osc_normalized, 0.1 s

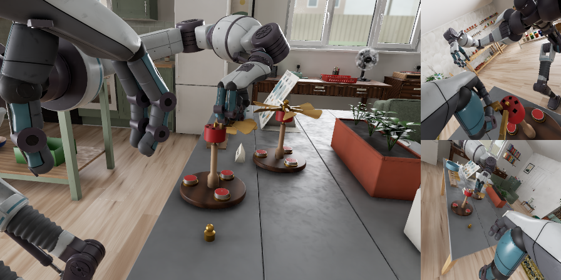R 499 -341 303, 0 0 -100, 71 71 0, 80, tips 21 8 153, 34 108 155, 9 108 155. L 616 68 211, -9 -17 -98, 46 86 -20, 0, tips 24 -45 132, 27 -70 135, 9 -55 79. Base. Camera 645 -587 406, -11 93 -34, 99 13 3

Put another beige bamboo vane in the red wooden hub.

[0.000, 0.000, 0.000, 0.000, 0.000, 0.000, -0.35, 0.000, 0.000, 0.000, 0.000, 0.000, 0.000, 0.000, 0.000, 0.000, 0.005, -0.002, -0.017, 0.000, 0.000, 0.000, 1.00, 0.000, 0.000, 0.000, 0.000, 0.000, 0.000, 0.000, 0.000, 0.000, 0.000, 0.000, 0.000]
